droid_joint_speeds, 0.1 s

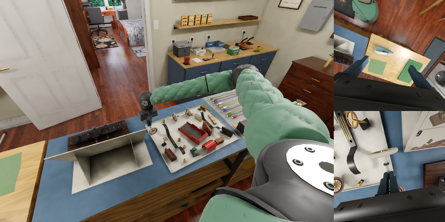R joints 75 53 -100 99 -104 70 -124, 747 -321 83, 0 0 -100, 11 99 0, 4. L joints 36 113 -17 113 116 -101 15, 469 649 657, 0 0 -100, 0 100 0, 110. Torso joints 883. Base. Head -34 41. Camera 129 -46 790, 62 -42 -66, -56 -83 0

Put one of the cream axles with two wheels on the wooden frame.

[0.15, -0.43, 0.01, -0.28, 0.15, 0.13, 0.11, 1.00, -0.01, 0.01, 0.04, -0.01, 0.02, -0.02, 0.00, 0.00, -0.016, 0.000, 0.000, 0.00, 0.00, 0.00]
